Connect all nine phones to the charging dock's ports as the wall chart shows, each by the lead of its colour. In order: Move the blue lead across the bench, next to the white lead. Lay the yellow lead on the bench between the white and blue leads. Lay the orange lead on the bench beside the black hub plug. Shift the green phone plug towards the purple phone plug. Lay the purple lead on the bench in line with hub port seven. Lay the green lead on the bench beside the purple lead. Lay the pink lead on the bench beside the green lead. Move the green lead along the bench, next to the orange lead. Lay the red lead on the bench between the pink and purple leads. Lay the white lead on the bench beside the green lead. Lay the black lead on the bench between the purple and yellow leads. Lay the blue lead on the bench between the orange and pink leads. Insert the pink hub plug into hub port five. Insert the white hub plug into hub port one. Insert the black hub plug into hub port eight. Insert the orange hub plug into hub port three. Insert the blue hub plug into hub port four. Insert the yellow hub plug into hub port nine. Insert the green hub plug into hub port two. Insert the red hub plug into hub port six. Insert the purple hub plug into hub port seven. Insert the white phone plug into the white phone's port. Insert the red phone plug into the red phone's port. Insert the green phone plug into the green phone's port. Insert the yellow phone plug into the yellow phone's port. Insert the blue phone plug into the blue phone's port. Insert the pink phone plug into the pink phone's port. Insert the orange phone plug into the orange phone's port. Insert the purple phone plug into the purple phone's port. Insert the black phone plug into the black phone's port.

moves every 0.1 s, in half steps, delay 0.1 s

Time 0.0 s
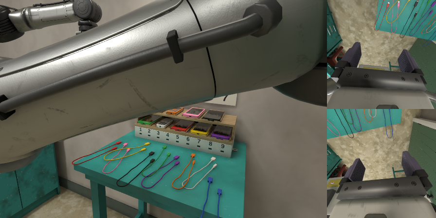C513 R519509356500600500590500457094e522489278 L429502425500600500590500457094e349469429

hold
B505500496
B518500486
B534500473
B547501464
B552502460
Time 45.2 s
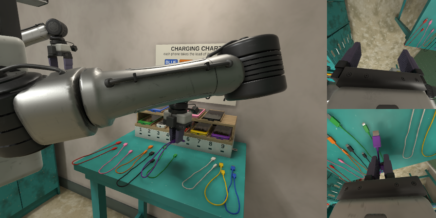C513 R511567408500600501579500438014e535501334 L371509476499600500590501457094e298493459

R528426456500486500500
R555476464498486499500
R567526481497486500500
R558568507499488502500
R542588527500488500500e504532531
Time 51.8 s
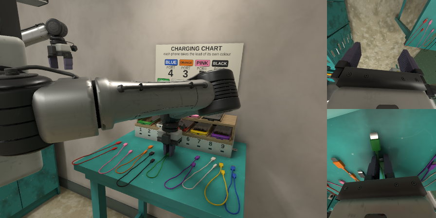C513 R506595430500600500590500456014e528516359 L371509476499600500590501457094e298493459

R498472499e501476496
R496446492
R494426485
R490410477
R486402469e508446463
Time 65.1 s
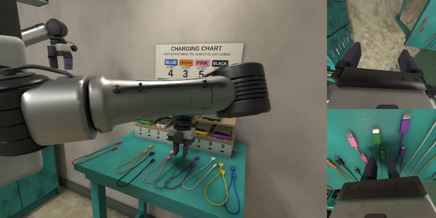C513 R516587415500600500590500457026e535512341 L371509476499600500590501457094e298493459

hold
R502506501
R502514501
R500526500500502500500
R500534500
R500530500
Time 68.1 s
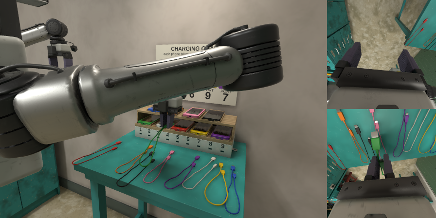C513 R499554409500600500589500455014e534497335 L371509476499600500590501457094e298494459

R392496538500502500500
R394502540
R400514545
R409528549e452502592
R436554554
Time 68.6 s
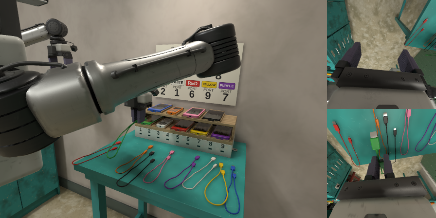C513 R471556420500600500589500454014e525492357 L371509476499600500590501457094e298493459

R466580554
R495596549
R514600544e488560536
R522598540e488556529
R523590535
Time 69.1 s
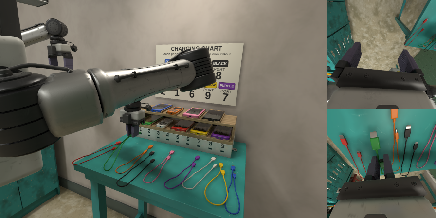C513 R466578433500600500589500454014e517503374 L371509476499600500590501457094e298493459

R518572526
R511554516
R508538506
R503526502
R502514501500502500500
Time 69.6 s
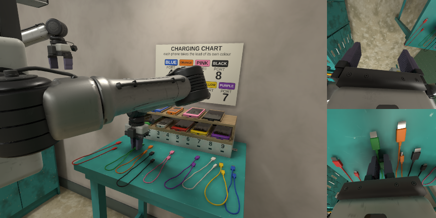C513 R469593438500600500589500455014e515514379 L371509476499600500590501457094e298494459

hold
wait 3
R500500500500500500510
hold
hold
hold
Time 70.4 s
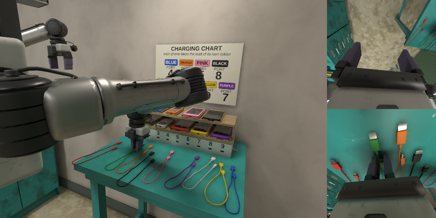C513 R469595439500600500589500454015e515516379 L371509476499600500590501457094e298494459

hold
hold
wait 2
R500488500500500500527
R497474500
R480456503500506500500
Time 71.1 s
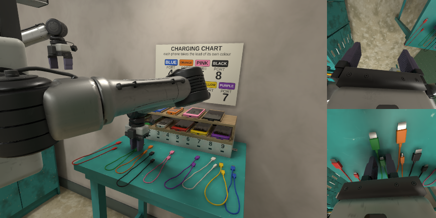C513 R469593439500600500589500454024e515515379 L371509476499600500590501457094e298494459

R459446504500512500500e483464515
R430460509500516500500e463468535
R406482514500520500500
R402504513500518500500
R413510511500516500500
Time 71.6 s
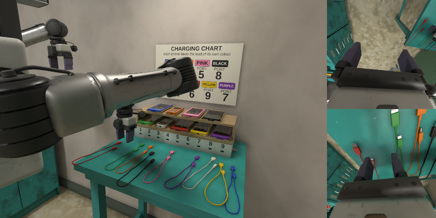C513 R453584441500600500582500442051e508509385 L371509476499600500590501457094e298494459

R441516508
R466514504
R486508502
hold
hold
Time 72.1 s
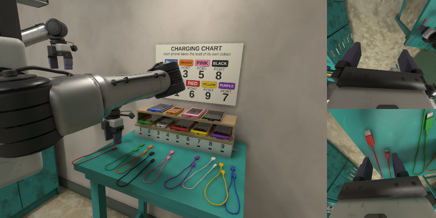C513 R441587442500600500579500438051e499512393 L371509476499600500590501457094e298494459

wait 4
R500508500
R500516500
R501528498
R501534498
R500532500
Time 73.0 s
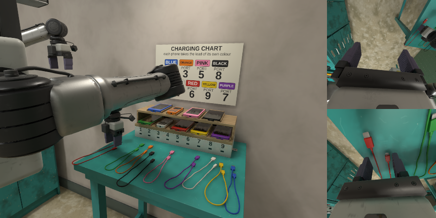C513 R441591442500600500579500438051e499514393 L371509476499600500590501457094e298494459

R500522500
Re499502502
R500502500
hold
R498504499500502500461
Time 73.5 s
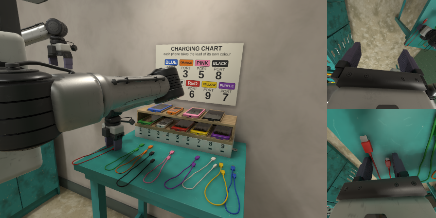C513 R442595442500600500579500438051e499516394 L371509476499600500590501457094e298492459

hold
R500500500500500500500
hold
hold
hold
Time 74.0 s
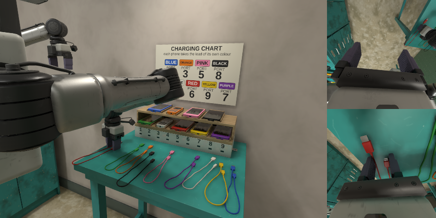C513 R441595442500600500578500438031e499516394 L371509476499600500590501457094e298493459

hold
hold
hold
hold
R500488500
R498472499
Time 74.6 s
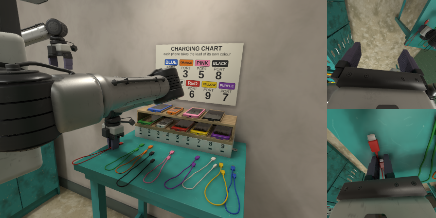C513 R441595442500600500578500438014e499516394 L371509476499600500590501457094e298493459

R495448494
R490426487
R483408479e506438489
R482400474e505434486
R488398470e511434479
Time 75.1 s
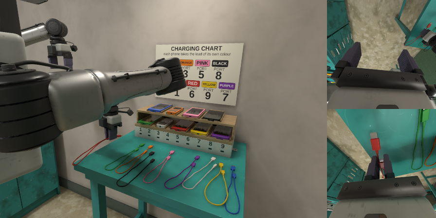C513 R439580439500600500578500438014e500507392 L371509476499600500590501457094e298493459

R500402464499496502500e516440472
R524416458499494502500
R552434452498492499500
R578460451498492499500
R592482455500492500500
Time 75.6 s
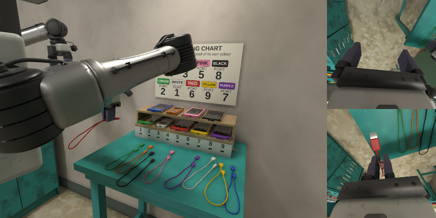C513 R443556429500600500581500441014e507492382 L371509476499600500590501457094e298493459

R600494455500492500500e567502415
R601498457498492499500e561504413
R600500458498492499500e554506413
R598500457500492500500e549512409
R598500457500492500500e545514408
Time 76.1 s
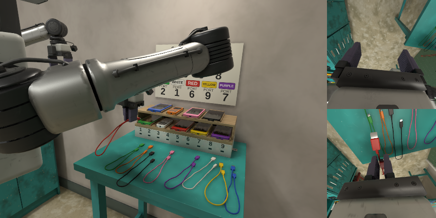C513 R468554417500600500585500447014e524493360 L371509476499600500590501457094e298493459

R598500457498492499500e538516411
R600502458498492499500e532514409
R600506461500492500500
R598520471500494500500
R591540484500496500500
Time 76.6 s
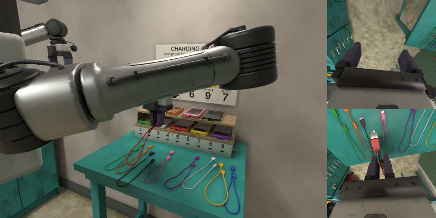C513 R495554406500600500589500454014e534497335 L371509476499600500590501457094e298493459

R573564503
R554584521e504536511
R534594534e498532539
R524594541e496540548
R518592539e495542546
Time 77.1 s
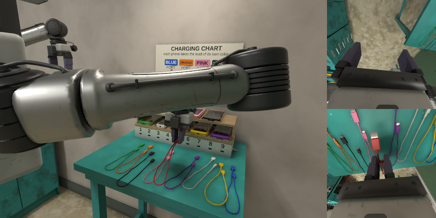C513 R513572408499600500590500456014e536506332 L371509476499600500590501457094e298493459

R514584534
R509566524
R505546516
R501534508
R500524503
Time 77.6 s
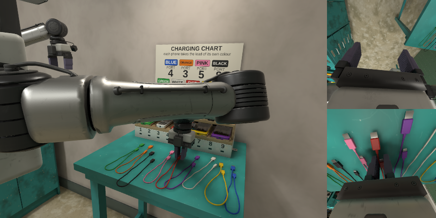C513 R517591415500600500590500455014e535516341 L371509476499600500590501457094e298493459

R500512500
R500504500
hold
hold
R500500500500500500510
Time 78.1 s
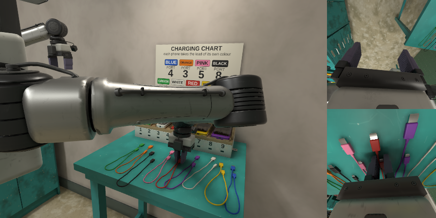C513 R517595416500600500590500455014e535518342 L371509476499600500590501457094e298493459

hold
hold
hold
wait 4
R500488500500500500519
R503472500500502500500
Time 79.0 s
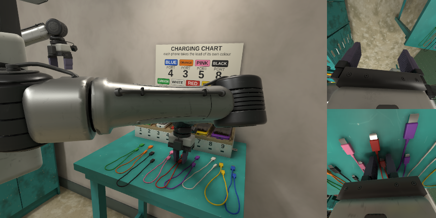C513 R517595416500600500590500456024e535518342 L371509476499600500590501457094e298493459

R520454493500508500500
R542446484500516500500
R572462475500522500500e508478463
R593484468498526499500
R594502466498524499500
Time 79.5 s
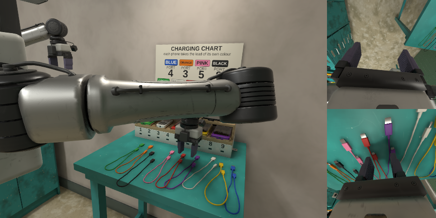C513 R525584413500600500584500447043e536513336 L371509476499600500590501457094e298493459

R583512470500520500500
R559516479500512500500
R535514487500506500500
R514508495
hold
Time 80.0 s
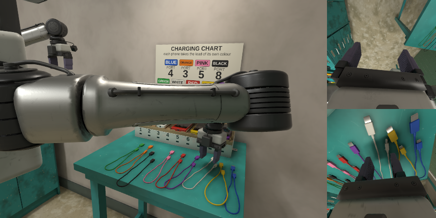C513 R544587406500600500575500434043e537515329 L371509476499600500590501457094e298492459

hold
R500500500
hold
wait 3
R500508500e500512500 Le503508500
R500516500
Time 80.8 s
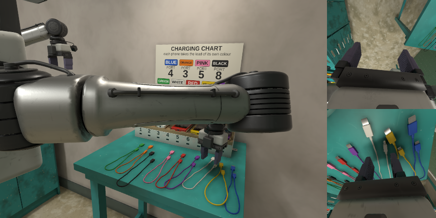C513 R544587406500600500575500434043e537515329 L371509476499600500590501457094e298492459

R500528500
R500532503
R499532502
R499520502500502500500
R500510500
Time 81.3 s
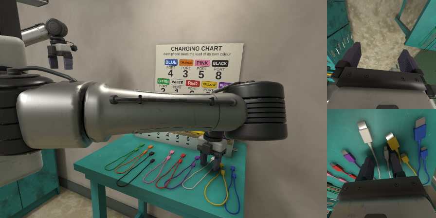C513 R544594406500600500575500434043e537520330 L371509476499600500590501457094e298493459

hold
hold
R500500500500500500466
hold
hold
hold
